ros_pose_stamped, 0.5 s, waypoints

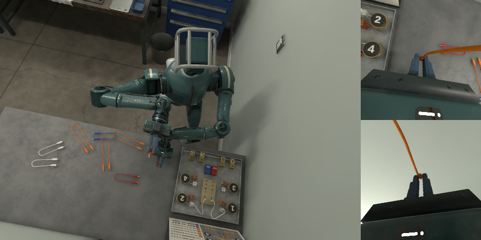R 484 -255 1314, 92 -36 -13, 36 93 0, 11. L 462 -205 927, 57 -23 -79, -37 -93 0, 11. Base. Camera 740 -279 2203, -39 17 -91, 14 98 12
right_pose: {position: {x: 0.4839, y: -0.2550, z: 1.3142}, orientation: {x: 0.137, y: 0.740, z: -0.121, w: 0.648}}
right_gripper: {position: 0.0106}
left_pose: {position: {x: 0.4616, y: -0.2046, z: 0.9268}, orientation: {x: 0.928, y: -0.177, z: 0.321, w: 0.060}}
left_gripper: {position: 0.0107}
base: {forward: 0.0000, left: 0.0000, turn_left: 0.000}

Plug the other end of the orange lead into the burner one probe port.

right_pose: {position: {x: 0.4588, y: -0.2953, z: 1.2555}, orientation: {x: 0.343, y: 0.802, z: -0.190, w: 0.451}}
right_gripper: {position: 0.0005}
left_pose: {position: {x: 0.4943, y: -0.1398, z: 0.9641}, orientation: {x: 0.939, y: -0.135, z: 0.312, w: 0.043}}
left_gripper: {position: 0.0000}
base: {forward: 0.0001, left: 0.0001, turn_left: 0.000}
